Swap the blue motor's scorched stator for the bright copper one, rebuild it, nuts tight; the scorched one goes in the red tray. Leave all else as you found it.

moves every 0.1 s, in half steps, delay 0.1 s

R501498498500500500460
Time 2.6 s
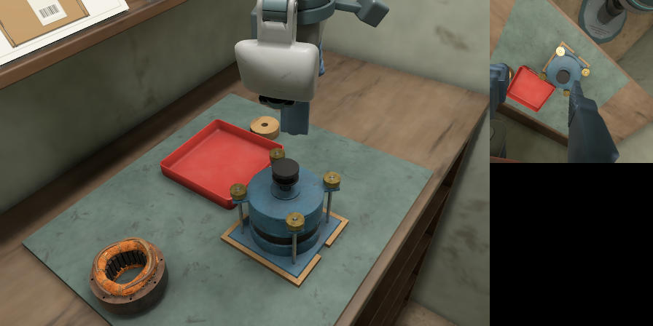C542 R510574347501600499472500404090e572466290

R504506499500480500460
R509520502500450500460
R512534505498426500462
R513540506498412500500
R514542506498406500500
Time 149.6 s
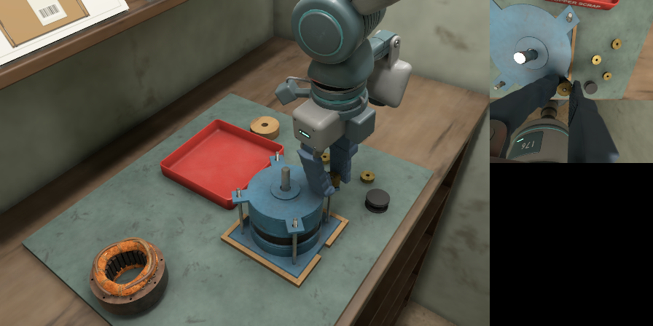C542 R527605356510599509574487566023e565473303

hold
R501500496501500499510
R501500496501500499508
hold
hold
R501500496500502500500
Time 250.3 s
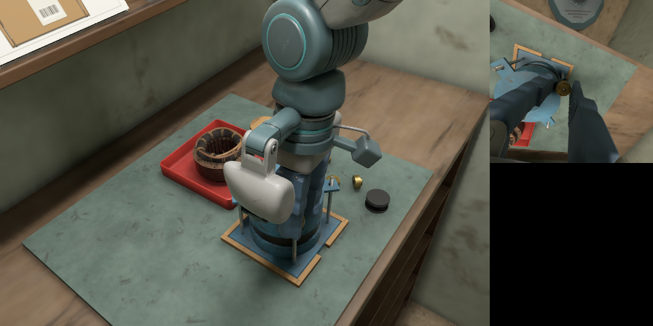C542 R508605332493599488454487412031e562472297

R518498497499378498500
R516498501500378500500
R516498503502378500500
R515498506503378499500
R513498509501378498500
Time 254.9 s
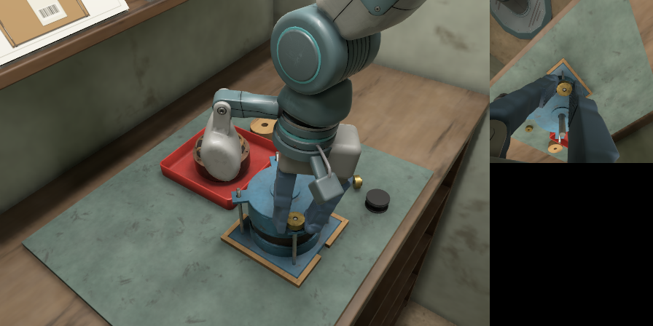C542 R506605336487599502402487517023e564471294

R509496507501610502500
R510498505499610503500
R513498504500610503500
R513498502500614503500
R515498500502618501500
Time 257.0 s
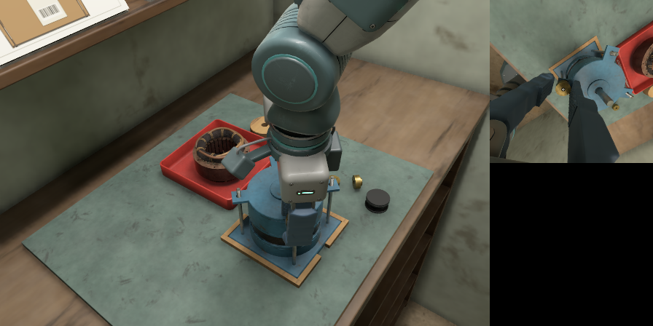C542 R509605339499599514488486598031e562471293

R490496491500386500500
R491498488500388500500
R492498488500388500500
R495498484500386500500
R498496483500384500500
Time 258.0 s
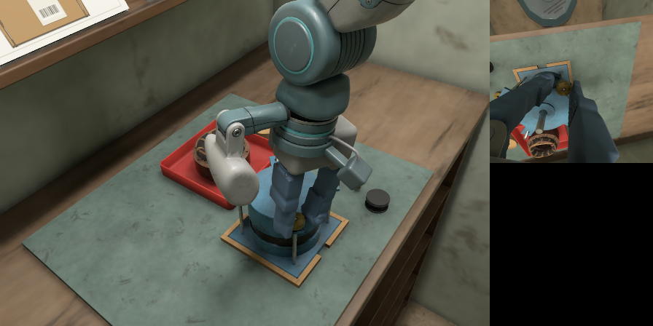C542 R507605333488599492417486446031e563472296

R517498489501376499500
R518498491502378499500
R518498496502378499500
R516498500500376500500
R516498503500376498500
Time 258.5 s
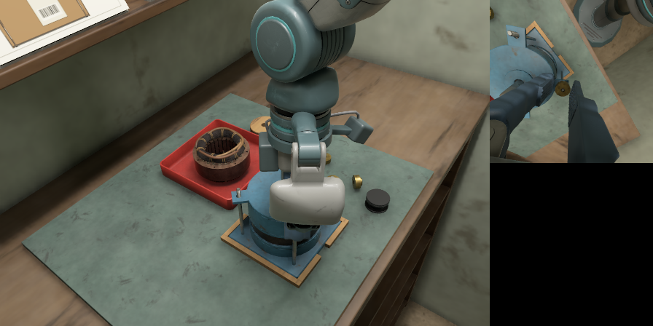C542 R510605331501599487508486401031e561473298

R515498507501378498500
R513498510503378499500
R512496511501378499500
R508496511502378499500
R504498514502378499500
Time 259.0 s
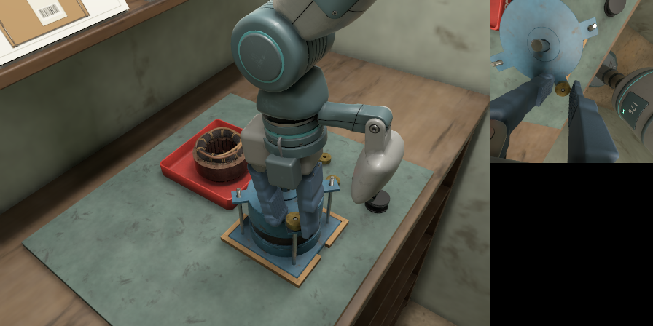C542 R513605334513599495591486461031e558474297

R501498514502378500500
R496496512502378500500
R491496510502378500500
R490498506501396498500
R496500502501440498500
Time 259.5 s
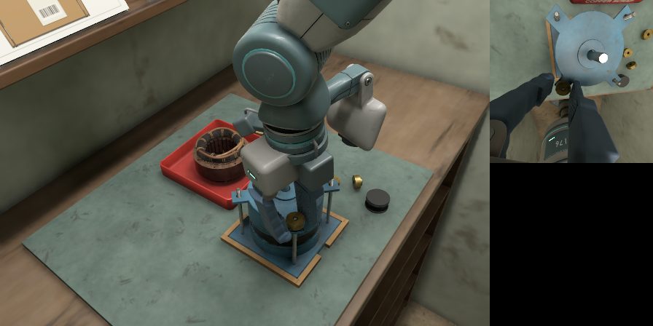C542 R513605338510599509578486562031e559472294

hold
R502498499501498502500
hold
hold
R500498497500500500469
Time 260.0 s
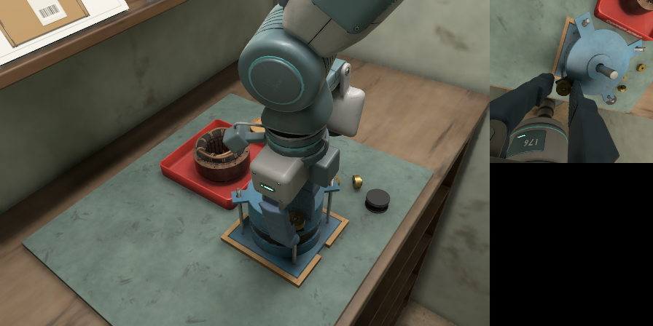C542 R512605338508599512558486580031e560472293

hold
hold
hold
R502496499500502500500
R503496498500520500500
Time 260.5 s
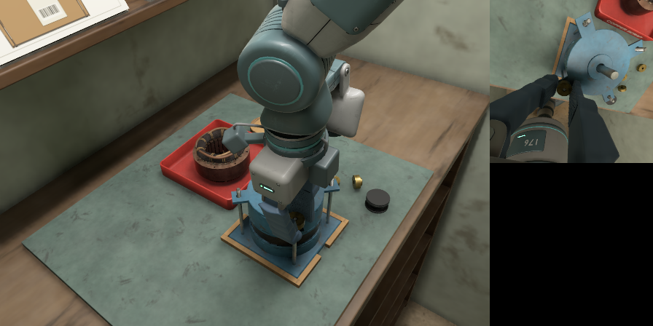C542 R512605338508599512558486580024e559472293

R505498494500544500500
R507498492498576501500
R507498487499604501500
R506498485499620502500
R505498485500624500500
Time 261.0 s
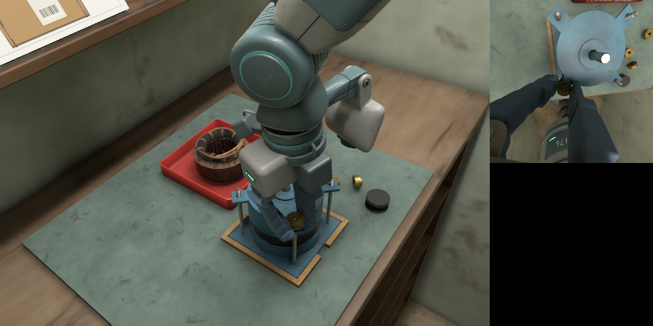C542 R513605337512599506589486544024e558473295

R502498484500624500500
R498498484500624500500
R495498487500624500500
R494498487499624503500
R493498490500624503500
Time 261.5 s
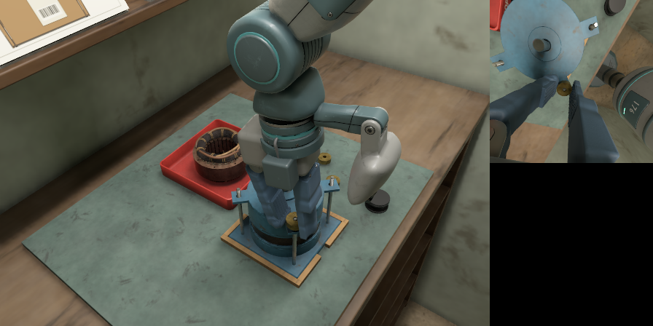C542 R512605333512599492580486441024e558474297

R491498492499626502500
R489498494498626499500
R490498499498624499500
R490498501498624500500
R490498504498624502500
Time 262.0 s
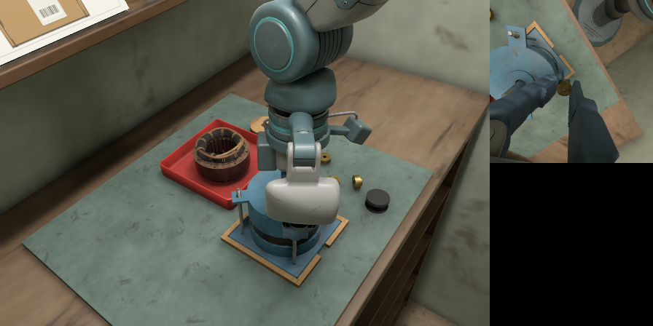C542 R509605332498599487484487402024e561473298

R492496507499624503500
R494496509499624503500
R496496510499624501500
R498496511498622503500
R501496511499618504500
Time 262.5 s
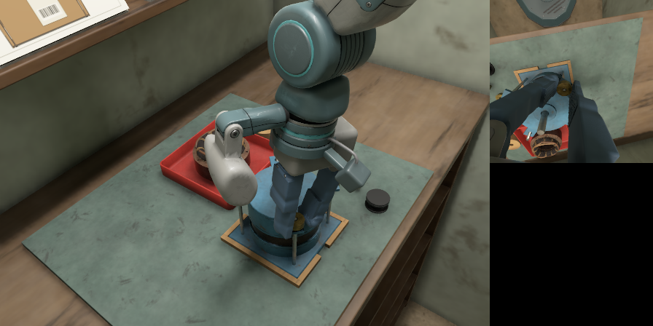C542 R506606334488599496406487469024e563471296

R503496510500614504500
R507496509500612502500
R509496508501610502500
R510496506501610502500
R511496504501610502500
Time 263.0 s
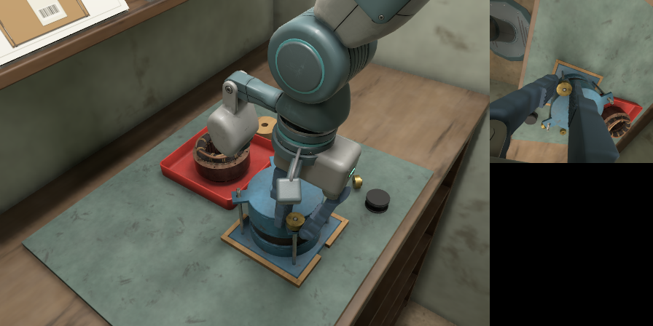C542 R507606338490599508423487563024e563470293

R513496503500612503500
R513496500501618503500
R513496498502614501500
R510496497502576500500
hold
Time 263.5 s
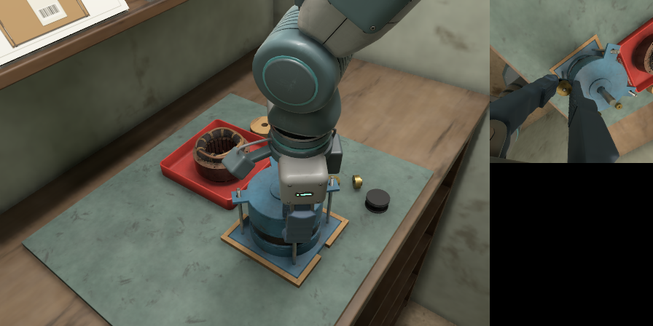C542 R510606339501599513510487599024e561471293

hold
hold
R501496498502500500510
R501496498502500500507
hold
hold
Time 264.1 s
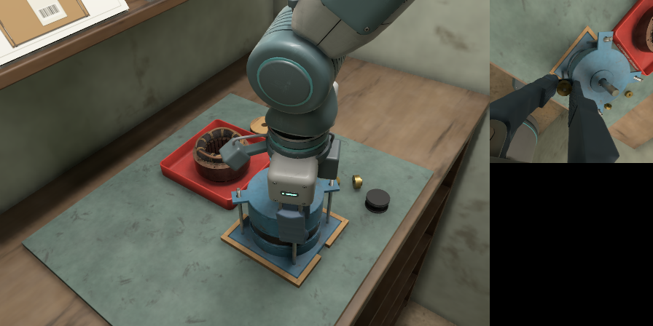C542 R511606339503599513524486596029e561471293

hold
hold
R500498498500484500500
R496496501500454500500
R490496500500422500500
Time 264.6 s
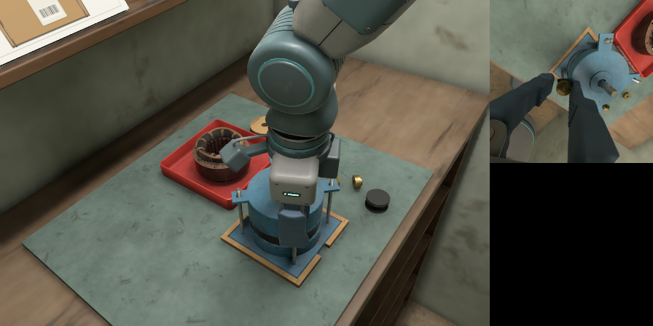C542 R511606339503599514516486598031e561471293

R488496497500400500500
R488498493500390500500
R490496491502386500500
R489496491502386501500
R492496487500388500500
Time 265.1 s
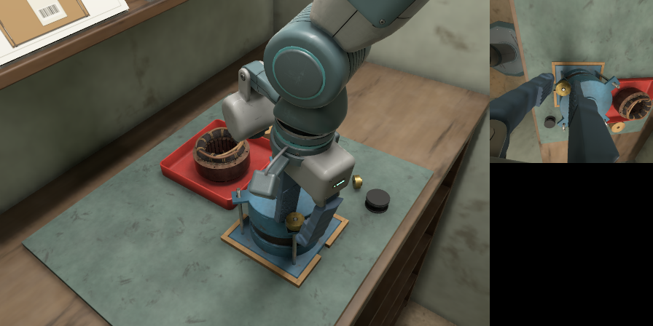C542 R507605338491599511434486574031e563470293

R495498486500388500500
R497498483500386500500
R500498483500384500500
R503498483500380500500
R507498482500378500500
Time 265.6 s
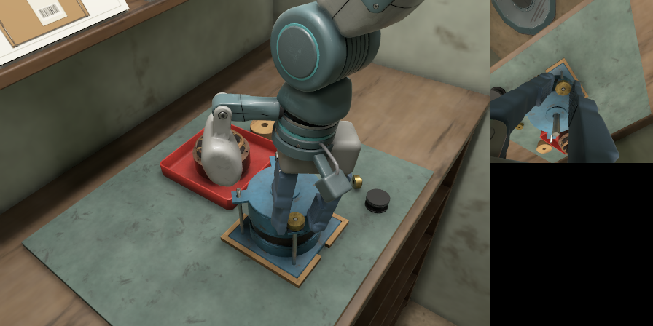C542 R506605335486599498402486484031e564471295

R510498484500376500500
R512498486501376498500
R515498489501376498500
R517498489502378499500
R519498493500378500500
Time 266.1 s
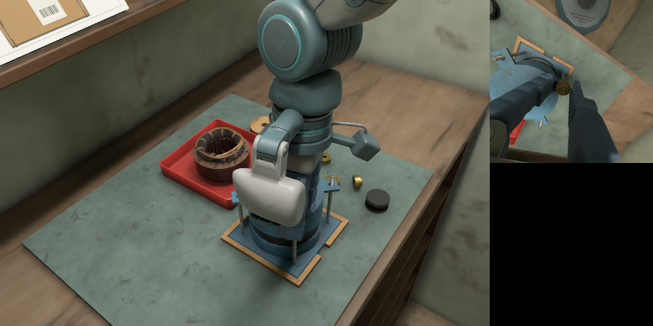C542 R508605332496599487468486406031e562473297

R518498498500378500500
R516498502500376500500
R515498505502376498500
R514498508503378499500
R513498510501378498500
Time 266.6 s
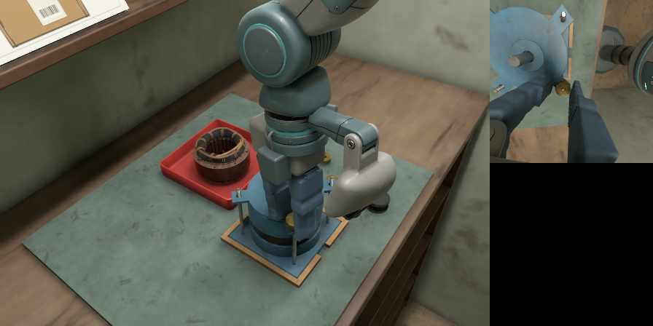C542 R512605333509599490568487428031e559474298

R509498511502378499500
R505498513502378499500
R500496515502378499500
R497496514502378500500
R494498511502378500500
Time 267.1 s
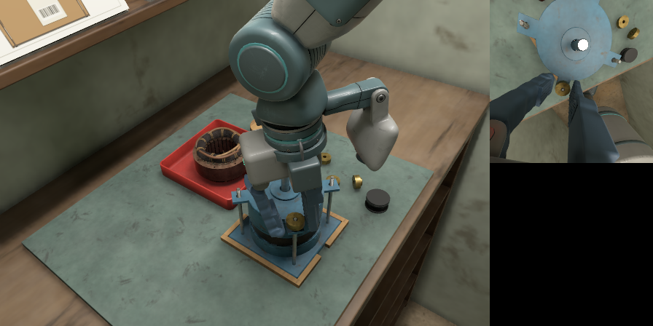C542 R514605336513599503596486526031e558474295

R491498507503382499500
R493498503501420498500
hold
hold
hold
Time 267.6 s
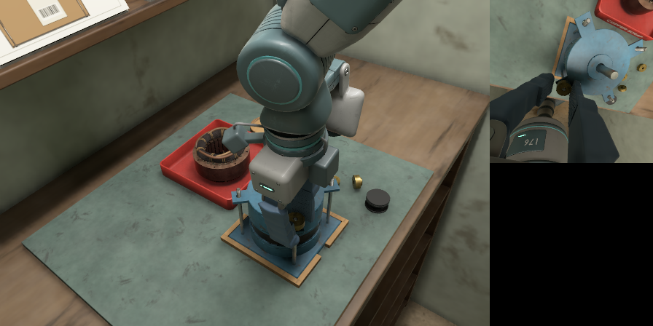C542 R512605338509599511558486580031e559472293

R500498497501500502500
hold
hold
R503498498500500500469
hold
hold
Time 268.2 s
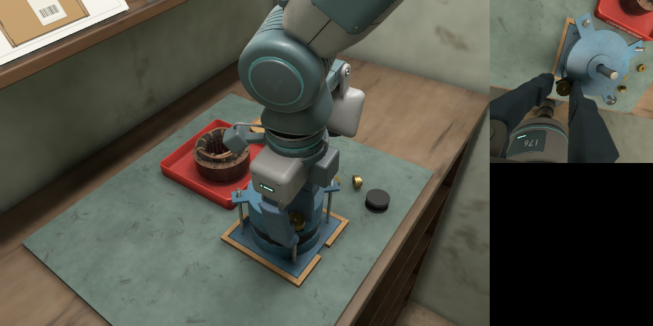C542 R512606338508599512558486580031e559472293

R500496497
hold
R502496499
R503496498500512500500
R505498496500534500500
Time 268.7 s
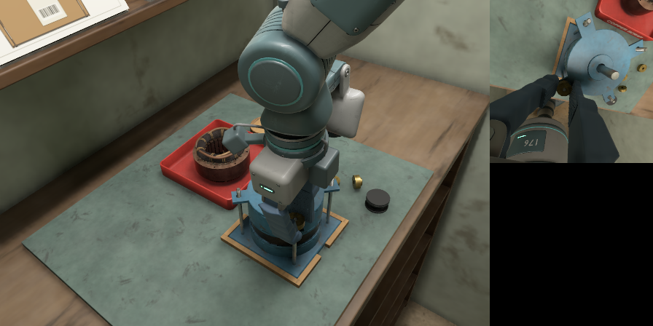C542 R512606338508599511558486580023e559472293

R507498492500562500500
R509498489499594501500
R507498485499614502500
R506498485500622500500
R503498484500624500500
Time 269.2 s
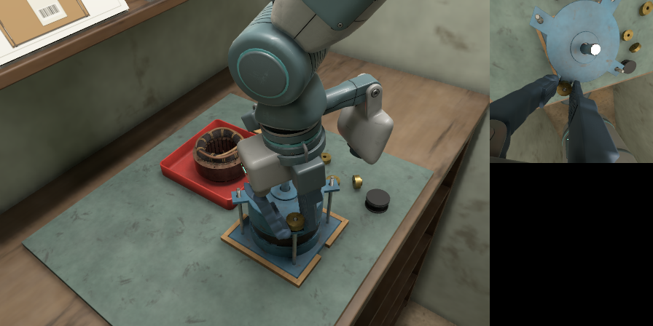C542 R513606336513599503597486521023e558473295

R500498484498624500500
R498498484498624500500
R495498487498624501500
R493498488500626500500
R492498491500626500500
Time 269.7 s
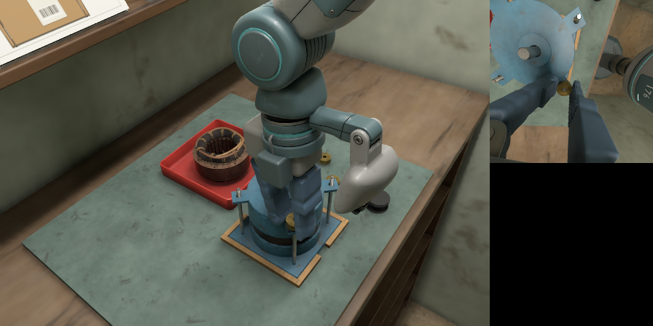C542 R512606333509599489564486424023e558474298

R490498493499624502500
R489498496499624502500
R490498501498624502500
R490498503498624500500
R491496505498624501500
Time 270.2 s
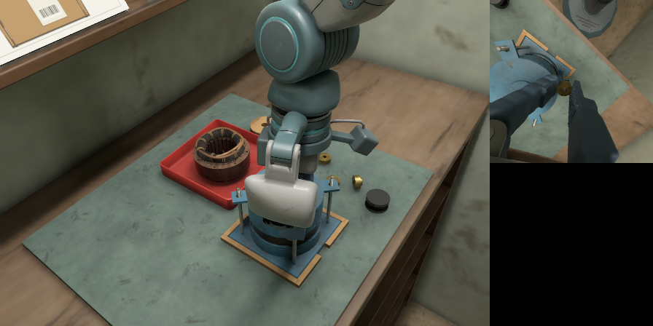C542 R508606332495599488462487409023e561473298

R493496508498626501500
R495496510500624503500
R497496510500622503500
R500496511499618502500
R502496511499616504500
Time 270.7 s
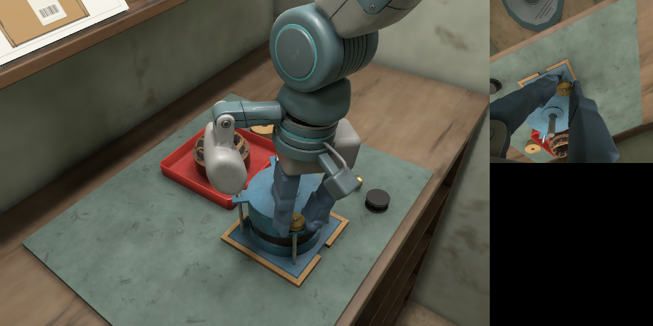C542 R506606335487599499401487491023e563471296

R504496510500612504500
R508496508500610502500
R510496507501610502500
R511496505501610502500
R513496504501612501500
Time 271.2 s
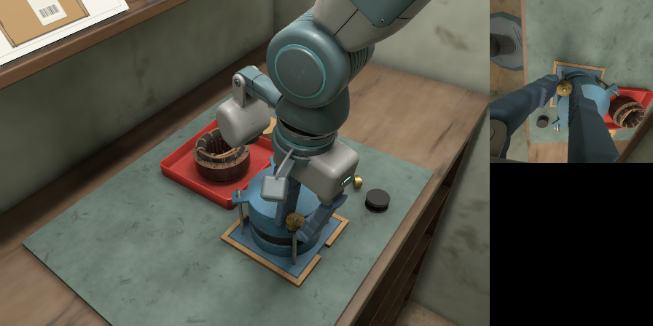C542 R508606338492599510438487577023e563471293

R513496501502616501500
R515496500502620501500
R511496498502592502500
R506496498500548502500
hold
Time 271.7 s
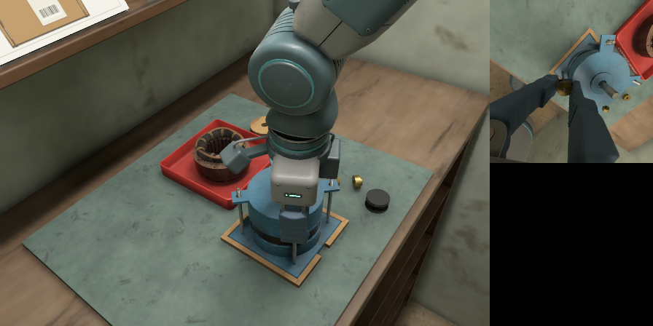C542 R511606339503599514522486597023e561471293

R501496498500502500500
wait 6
R500496498500500500510
R500496498500500500508
hold
hold
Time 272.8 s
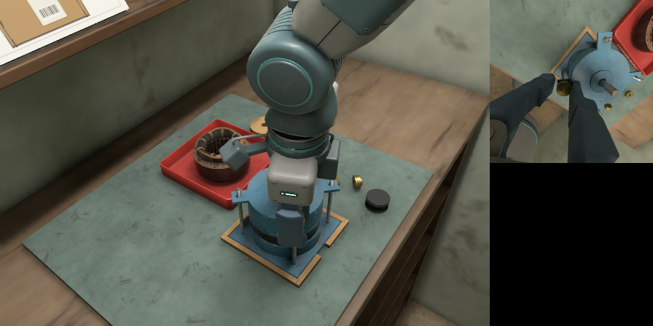C542 R511606339503599513524486596033e560472293

hold
hold
R504480499500496500500
R506464507500486500500
R513464519502456500500
R519480533502422500500
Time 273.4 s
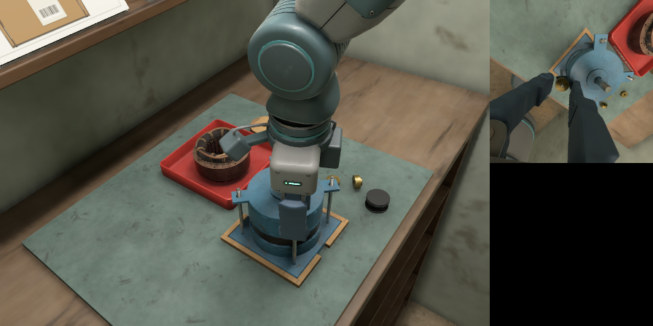C542 R511601340502599513517486598031e563470292

R523490540502402500500
R526490543500398500500
R526490541500398498500
R525488539503398499500
R524490537503398499500
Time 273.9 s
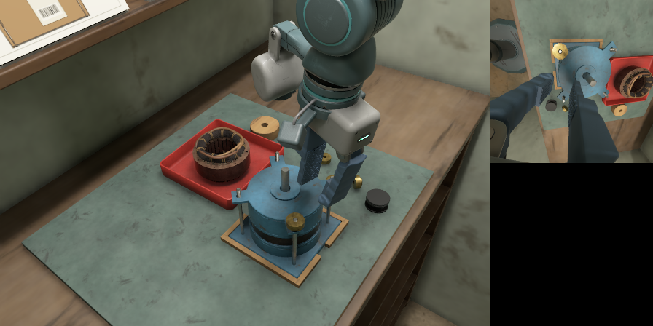C542 R517599350492599511438486578031e569469295

R525492537500396500500
R526496538500396500500
R526500539502396499500
R526504534502396499500
R523512530502396498500
